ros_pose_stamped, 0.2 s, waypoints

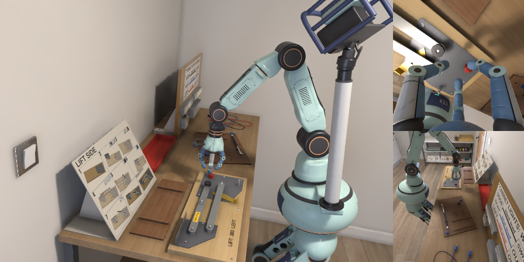R 382 95 91, 2 3 -100, 11 -99 -3, 42, tips 0 -29 147, 25 14 147, -25 15 147. Base. Camera 247 1396 784, 15 -91 -38, -98 -20 9
pose: {position: {x: 0.3824, y: 0.0948, z: 0.0913}, orientation: {x: -0.998, y: -0.053, z: -0.010, w: 0.013}}
gripper: {position: 0.0418}
thumb: {thumb_x: 0.0000, thumb_y: -0.0290, thumb_z: 0.1465}
index: {index_x: 0.0247, index_y: 0.0144, index_z: 0.1466}
middle: {middle_x: -0.0250, middle_y: 0.0148, middle_z: 0.1467}
base: {forward: 0.0000, left: 0.0000, turn_left: 0.000}

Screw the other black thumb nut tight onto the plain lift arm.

pose: {position: {x: 0.3869, y: 0.0554, z: 0.0933}, orientation: {x: -0.979, y: -0.204, z: -0.010, w: 0.006}}
gripper: {position: 0.0421}
thumb: {thumb_x: 0.0000, thumb_y: -0.0291, thumb_z: 0.1465}
index: {index_x: 0.0247, index_y: 0.0149, index_z: 0.1465}
middle: {middle_x: -0.0252, middle_y: 0.0149, middle_z: 0.1466}
base: {forward: -0.0001, left: 0.0000, turn_left: 0.000}
